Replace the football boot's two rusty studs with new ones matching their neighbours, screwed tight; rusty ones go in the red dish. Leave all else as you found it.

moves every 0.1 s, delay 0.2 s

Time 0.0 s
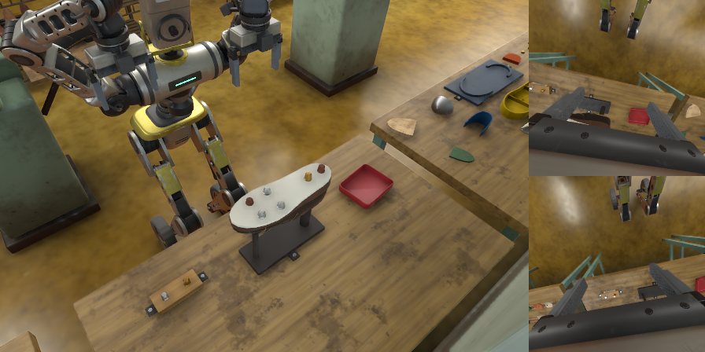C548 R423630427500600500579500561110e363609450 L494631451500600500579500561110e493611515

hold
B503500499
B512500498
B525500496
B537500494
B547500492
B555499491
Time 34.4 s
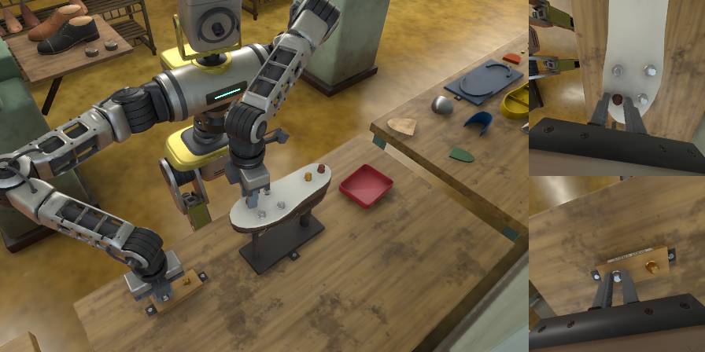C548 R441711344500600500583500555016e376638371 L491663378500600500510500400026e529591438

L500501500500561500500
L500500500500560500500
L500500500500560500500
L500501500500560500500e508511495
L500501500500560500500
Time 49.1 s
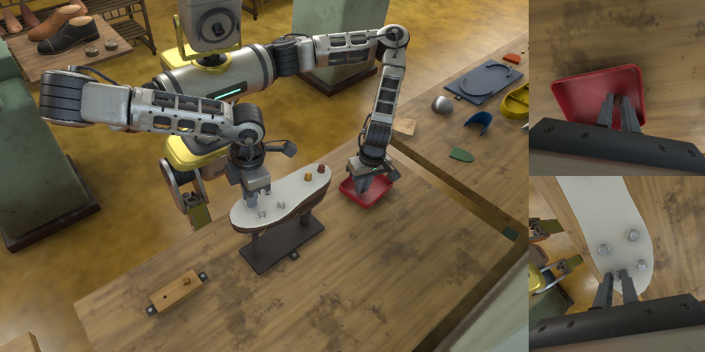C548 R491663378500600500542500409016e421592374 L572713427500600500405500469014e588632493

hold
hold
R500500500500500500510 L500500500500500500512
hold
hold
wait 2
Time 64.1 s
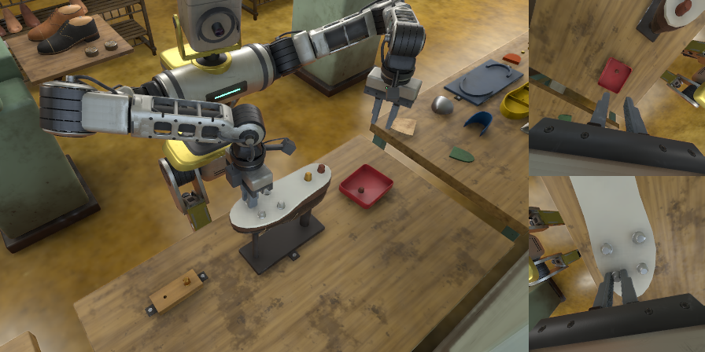C548 R491664378500600500533500406014e421593373 L572650428500600500415501553026e583614496

R500503500500500500500
R500503500500500500512
R500502500
R500499500
hold
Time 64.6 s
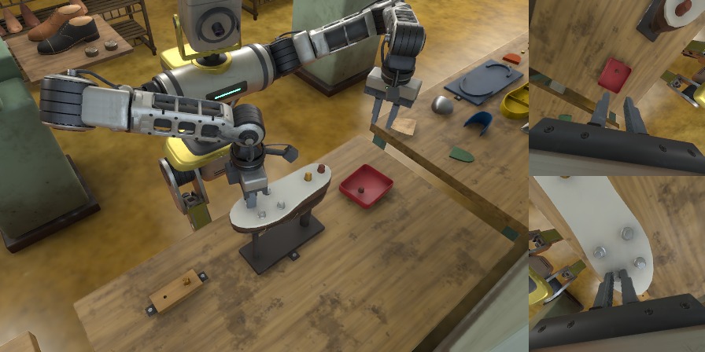C548 R491665378500600500530500404026e421593373 L572650428500600500415501553026e583614496

R500499500500498500500
R500500500500480500500
R500500500500457500500
R500500500500444500500e498514490
R500500500500441500500
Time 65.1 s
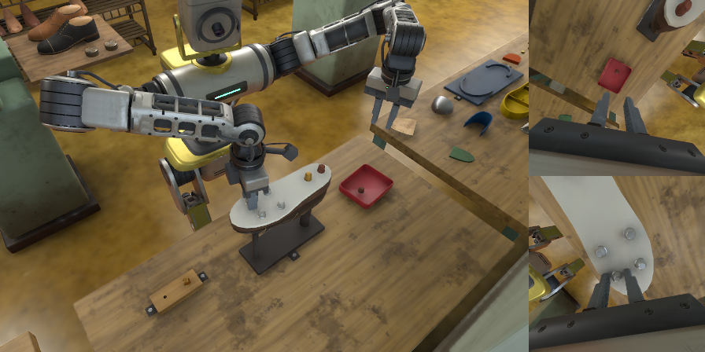C548 R491664378500600500549500413026e420596371 L572650428500600500415501553026e583614496

R500500500500441500500
R500500499500441500500e500513491
R500500499500442500500
R500500500500442500500
R500501501500441500500e501512493
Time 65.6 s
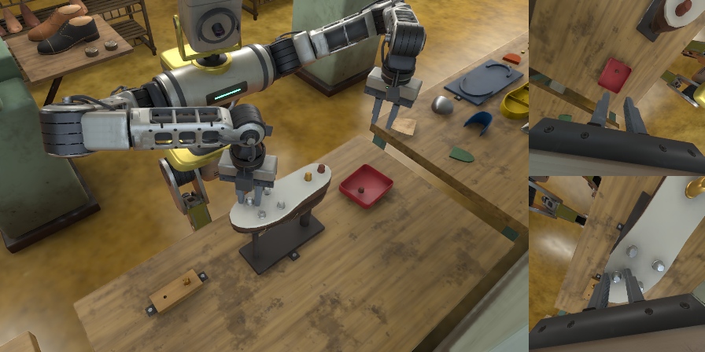C548 R491664378500600500600500503026e420603366 L571650427500600499415501553026e583614496

R500500500500441500500
R500500500499441500500
R500501500500441500500e502511495
R500501500500441500500
R500500500500441500500
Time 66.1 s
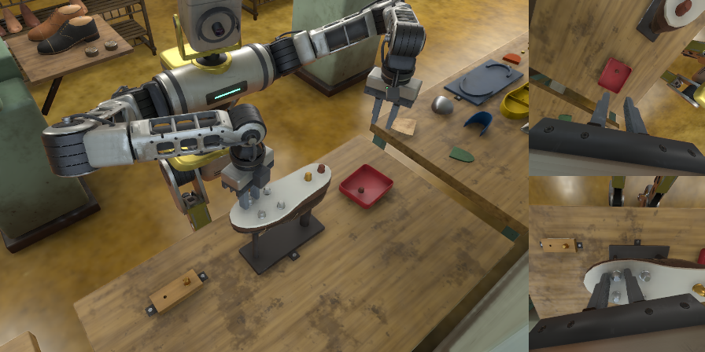C548 R491664378500600500534500594026e421610362 L572650428500600500415501553026e583614496

R500500500499441500500e502510496
R500500500499441500500
R500500500500441500500
R500500500500442500500e502509497
R500500500500442500500
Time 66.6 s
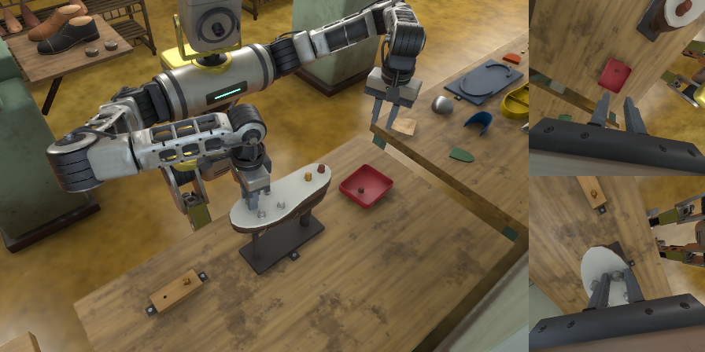C548 R491664378500600500431500573026e422617360 L572650428500600500415501553026e583614496

R500500500500441500500
R501500500500441500500e503508498
R500500500499441500500
R500500500499441500500
R500500500500441500500e502507498
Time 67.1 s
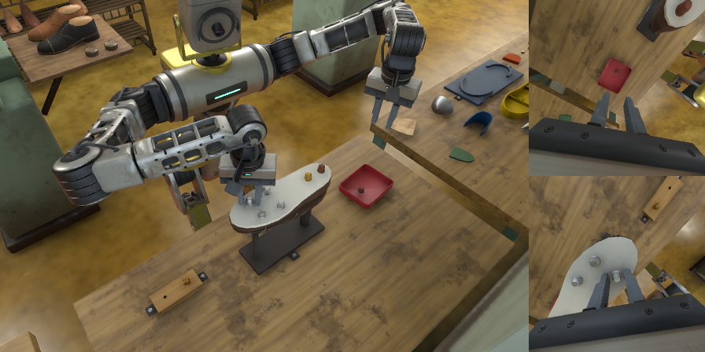C548 R491664378500600500404500473026e423621358 L572650428500600500415501553026e583614496

R500500500500441500500
R500500500500441500500
R500501500500441500500e502509498
R500500500500443500500
R500500501500461500500
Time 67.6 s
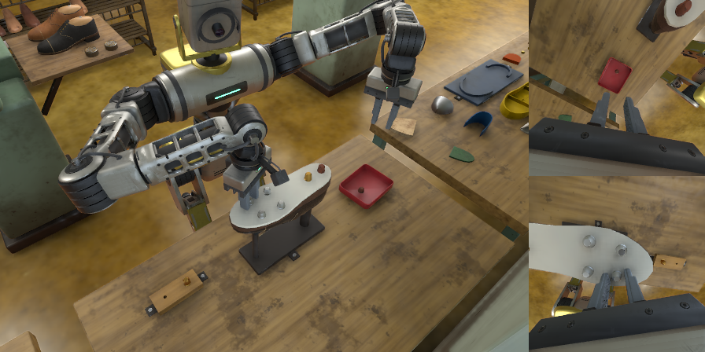C548 R491664378500600500469500405026e424626357 L572650428500600500415501553026e583614496

R500500500500484500500
hold
R500500500500500500500
R500500500500500500474
hold
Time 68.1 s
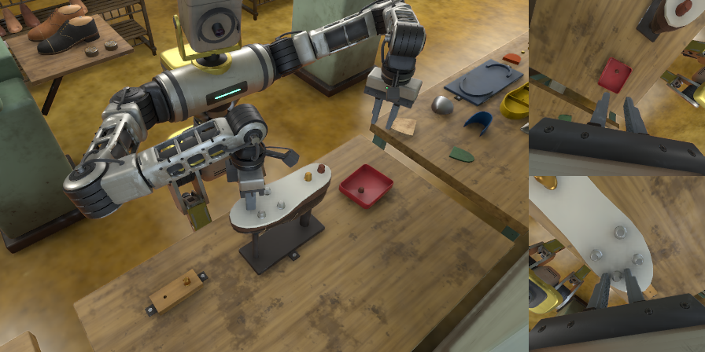C548 R491664378500600500515500401026e425628357 L572650428500600500415501553026e583614496

hold
hold
R500500500500502500500
R500501500500519500500
R500502500500541500500e497493501
R500502500500553500500
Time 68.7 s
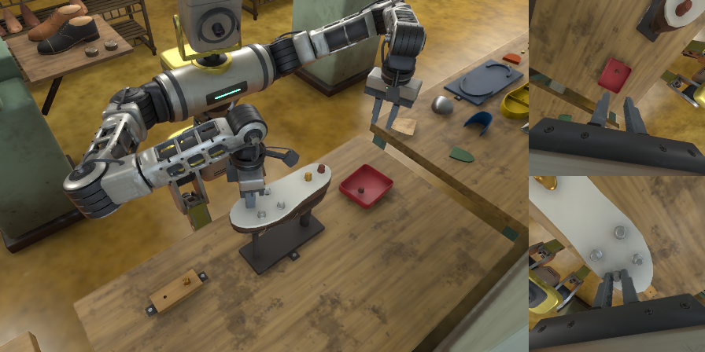C548 R491664378500600500511500401016e425627357 L572650428500600500415501553026e583614496

R500503500500556500500
R500504500500556500500e497492502
R500504500500556500500e497492502
R500504500500557500500e497493502
R500504501501557500500e497493502
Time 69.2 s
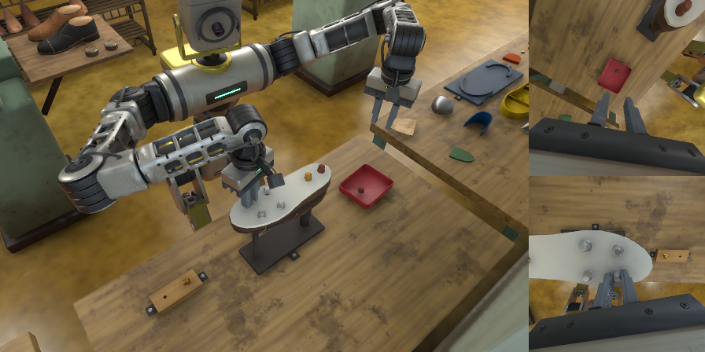C548 R491664378500600500424500435016e423623358 L571650428500600500415501553026e583614496

R500505501501556500500e498493502
R500505501500555500500e498493502
R500505501500538500500
R500505501501516500500
hold
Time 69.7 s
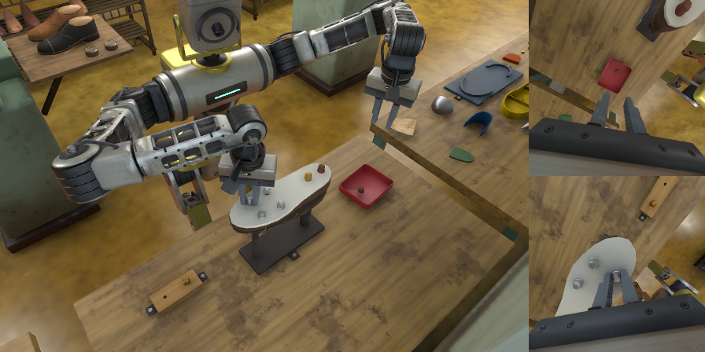C548 R491664378500600499406500534016e422618359 L571650428500600499415501553026e583614496

hold
R500505501500522500500
R500505501500546500500
R501505501501555500500e498491503
R501505501501556500500e497490503
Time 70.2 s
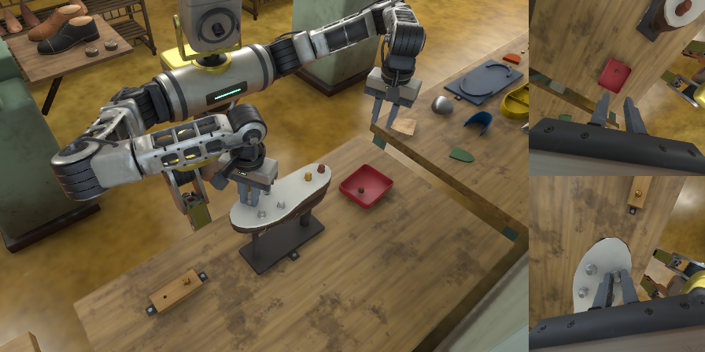C548 R491664378500600499424500565016e422617360 L571650428500600500415501553026e583614496

R501504500500556500500e498491503
R501504500500557500500e498492503
R501504500500557499500e498491504
R500505500500559500500e498490504
R499505500501560500500e498490504
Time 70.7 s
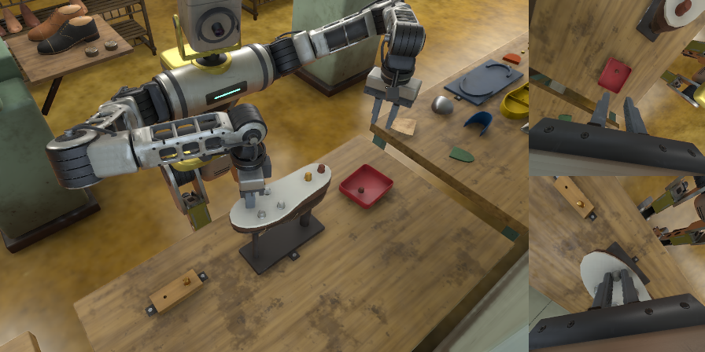C548 R491664378500600499515501599016e421612362 L572650428500600500415501553026e583614496

R499505501501556500500e499491504
R500505501501537500500
hold
hold
hold
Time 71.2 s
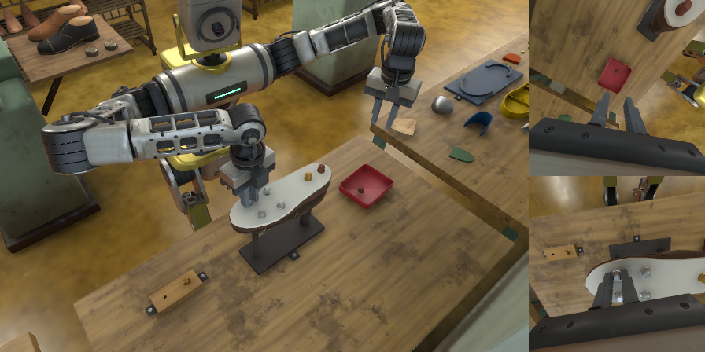C548 R491664378501600499576500565015e420608363 L571650428500600500415501553026e583614496

R500503501501503500516 L497500497501522500504
R500501501 L493500495501544500500
R500500500 L487500491500552500500
R500498500 L481500488500552500500e499497485
R500494500 L474500483500553500500e497493479
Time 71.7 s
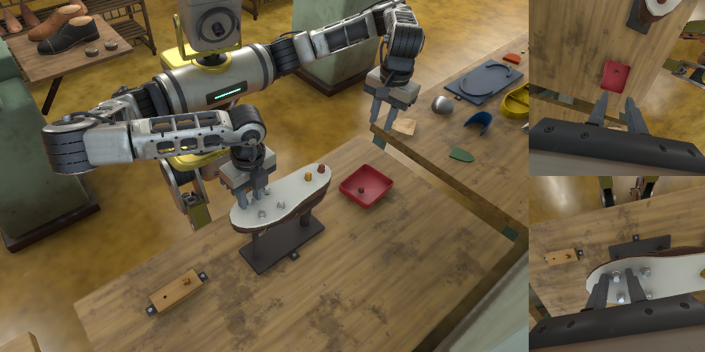C548 R491664378500600500578500563030e420608363 L569650425500600500452500588030e584614493

R499488499 L470500480500553500500e496493474
R494478496500501500500 L468500478500553500500e496495470
R486471491 L468501478500552500500e495497469
R473473483500501500500 L467501478500552500500e493498468
R461482475500502501500 L467501478500552500500e491499467
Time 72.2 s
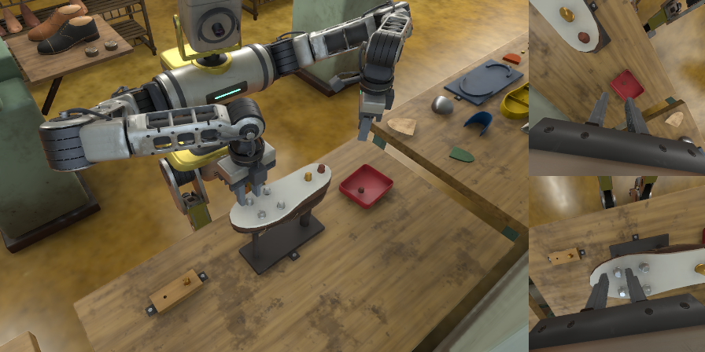C548 R488655376501600500578500562030e417605365 L553650415501600500547500588030e582611479

R454491471500502501500 L467503478500553500500e490500467
R453498470500502500500 L469505480500553500500e490503468
R455508471 L475508484500552500500e492507473
R458517472500501501500 L481510488500548500500e495509479
R465530477500502501500 L490510493500531501500e498508488
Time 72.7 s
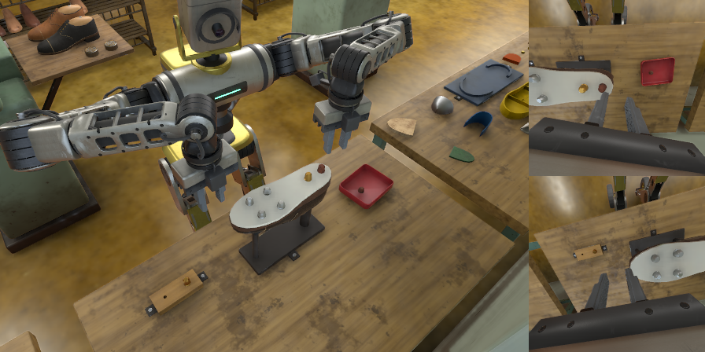C548 R468651363501600500580499559030e394612367 L537651405501600500598499520030e577612462

R474542483 L497509497
R485550490499502500500 L500506500
R493553495499502500500
R498555498500502500500e495515499
R500555499500502500500
